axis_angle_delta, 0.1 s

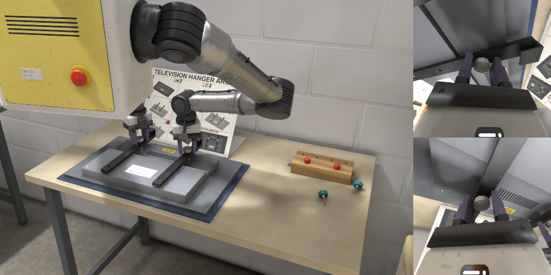R 389 -132 889, 0 0 -100, -37 93 0, 36. L 429 62 890, 0 0 -100, 77 -64 0, 36. Base. Camera -749 -486 1531, 87 22 -45, 24 -97 -1

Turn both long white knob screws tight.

right position: 0.0 0.0 0.0; rotation: 0.00 0.00 1.00 28.6
left position: 0.1 0.0 0.0; rotation: 0.00 0.00 1.00 28.6
base: 0.0 0.0 0.0
